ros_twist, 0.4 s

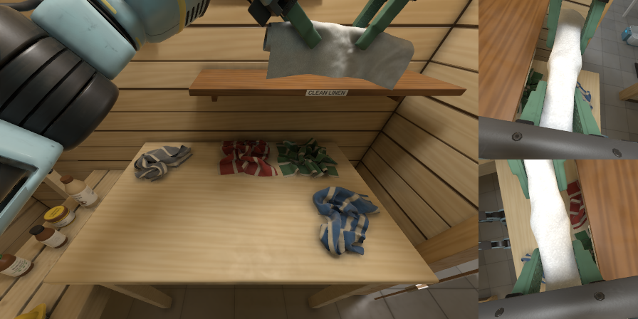R 586 -221 1231, 0 43 -90, 100 0 0, 39. L 587 -130 1233, 0 -77 -64, -100 1 0, 31. Base. Head 0 42. Camera 216 -1 1263, 74 0 -67, 0 -100 0

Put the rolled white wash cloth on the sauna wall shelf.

right_twist: {linear: {x: 0.000, y: 0.000, z: 0.000}, angular: {x: 0.00, y: 0.00, z: 0.00}}
right_gripper: {position: 0.035}
left_twist: {linear: {x: 0.000, y: 0.000, z: 0.000}, angular: {x: 0.00, y: 0.00, z: 0.00}}
left_gripper: {position: 0.028}
cmd_vel: {linear: {x: 0.026, y: -0.022}, angular: {z: 0.000}}
head: {pan: 0.00, tilt: 0.00}
